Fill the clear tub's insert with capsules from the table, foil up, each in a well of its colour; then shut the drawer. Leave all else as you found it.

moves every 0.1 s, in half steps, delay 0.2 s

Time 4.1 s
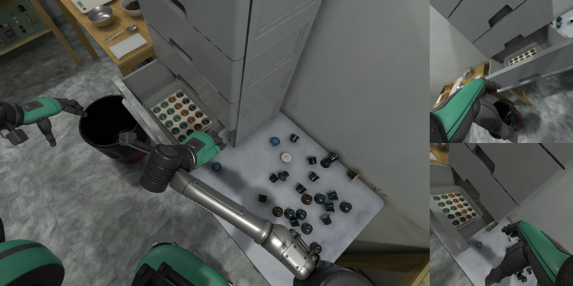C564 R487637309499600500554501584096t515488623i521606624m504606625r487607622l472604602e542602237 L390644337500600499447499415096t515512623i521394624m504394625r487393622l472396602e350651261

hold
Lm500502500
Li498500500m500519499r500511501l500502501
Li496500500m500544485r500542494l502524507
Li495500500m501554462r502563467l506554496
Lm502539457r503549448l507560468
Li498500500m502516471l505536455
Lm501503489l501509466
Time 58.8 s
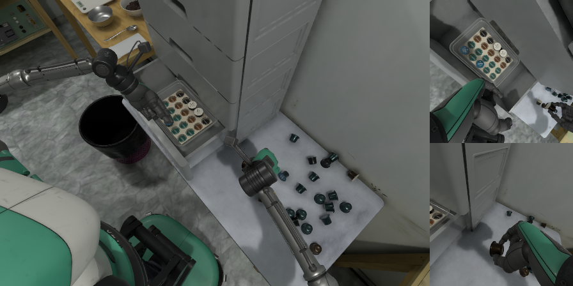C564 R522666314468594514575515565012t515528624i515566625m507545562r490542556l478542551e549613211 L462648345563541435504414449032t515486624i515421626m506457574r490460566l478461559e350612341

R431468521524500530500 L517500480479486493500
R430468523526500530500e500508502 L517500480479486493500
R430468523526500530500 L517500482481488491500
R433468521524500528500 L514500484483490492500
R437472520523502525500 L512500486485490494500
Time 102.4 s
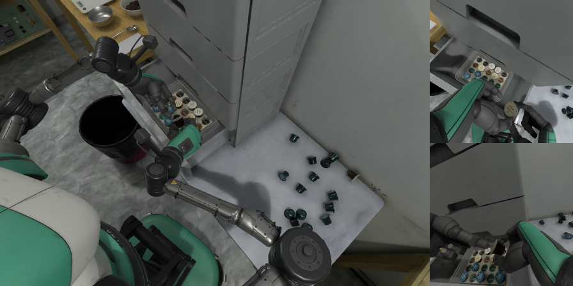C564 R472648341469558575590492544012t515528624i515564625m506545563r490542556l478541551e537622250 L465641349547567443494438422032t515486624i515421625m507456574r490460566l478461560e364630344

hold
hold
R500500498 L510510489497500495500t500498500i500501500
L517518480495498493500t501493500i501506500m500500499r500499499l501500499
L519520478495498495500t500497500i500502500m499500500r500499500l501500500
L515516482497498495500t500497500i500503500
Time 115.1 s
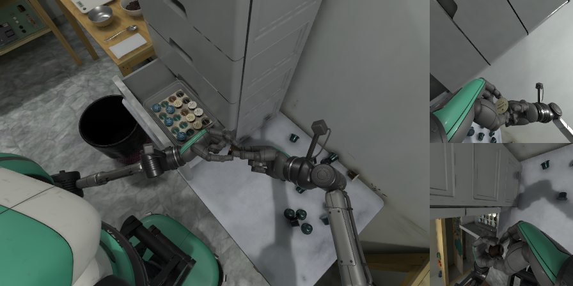C564 R513637312402510518519581556022t515521624i515573626m507544571r490541561l478540556e549611204 L508638314592493462463511408013t515473623i516433625m507457565r490460558l479459553e378677301

Rr500500502
R506498497r500501502 L494500501
R517498496l500500501 L485500506m500499500r500498499
R529496496 L472502510
R537496495500498498500t500498500i500502500 L466504513e460486511
R536506499503494490500t500492500i500507500 L469508520501498508500
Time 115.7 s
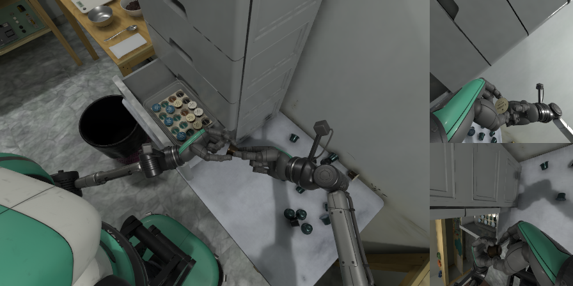C564 R515636312402510518519581556022t515521624i515573626m507543574r490540566l479539559e549611204 L507638315592493462463511408013t515473623i515433625m507455563r490458556l478459552e376677301

R535516507504488482500t500493500 L478516527502496516500
R539526513506484475500 L479520533503496521500
R544528516506482471500 L476524539505494525500
R546530514506482469500 L474524541504494527500
R544530514507482467500e499490534 L474524539504494527500
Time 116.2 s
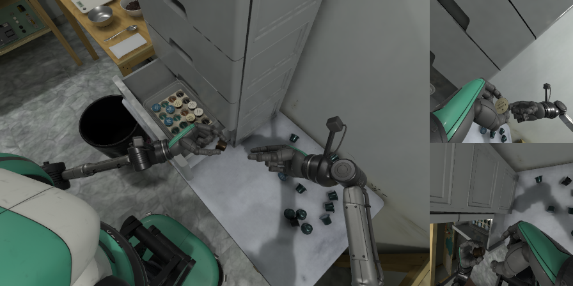C564 R525640312403522511524577560032t515514624i515580626m507544574r490540566l479539560e549611208 L499642321593502464464509407014t515473623i515433625m507455563r490457556l478459551e366671308

R544530514507482467500 L474526539506494527500
R545528512507482467500 L474526541506496527500
R545530512506482469500 L474526541504496529500
R544530514508482469500 L476526541504494529500e482454542
R544532514508482469500 L476526539506494527500e485458534
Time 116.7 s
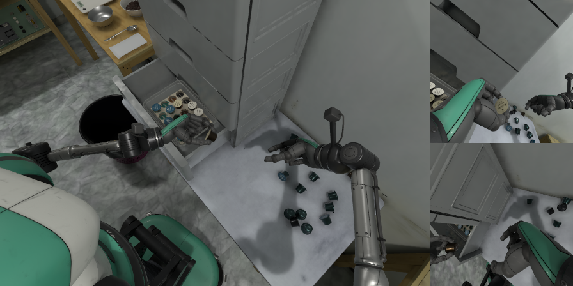C564 R537648315411546498533565568033t515514624i515580626m507544574r490540566l479539560e549610218 L493649331592524469467505406014t515473623i515433625m507455563r490457556l478459551e358660320

R543530512507482467500 L476526539506494527500t502491499e488460529
R543528512507482467500 L474526541504494529500e491464525
R543530512509482467500 L474526541504494529500e495470522
R542532514508482469500 L476528541506494527500e499474520
R543532512506482469500 L478526541506494527500e502478518
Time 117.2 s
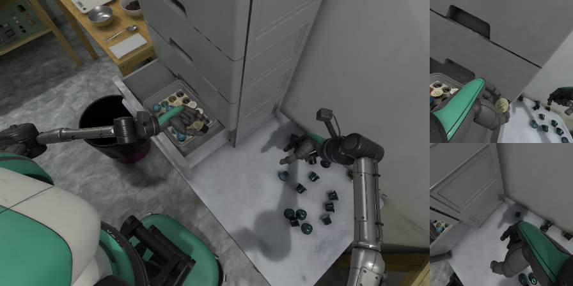C564 R551658319432572487538549579033t515514624i515580626m507544574r490540566l479539560e548609225 L485658344583551476472501404014t516473624i515433625m507455563r490457556l478459551e355649329

R543532512506482469500 L476528541504494529500
R543532512509482467500 L476526541504494529500
R541534512509482467500 L478526541504494527500
R541534512506482469500 L478528539504494527500
R541534512506482469500 L478528541506494527500
